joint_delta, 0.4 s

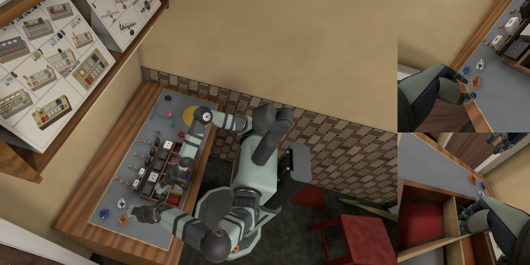R joints 116 -10 53 96 32 13 -22, 455 141 29, 0 1 -100, 76 65 1, 0, tips 13 31 104, 13 49 106, 6 37 55, -8 36 49. L joints 154 42 14 113 27 -3 -40, 519 298 148, 0 0 -100, -99 14 0, 15, tips 13 -20 105, 13 -59 105, 5 -36 62, -8 -34 55. Torso joints 639. Base. Camera 292 559 1224, 4 -59 -81, -97 -21 10

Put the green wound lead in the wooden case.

R500501500502500501500504t500496500i499504500m500500500r500500500 L311499510249312272215501t500500500i499501499m500500500r500500499 B500500500
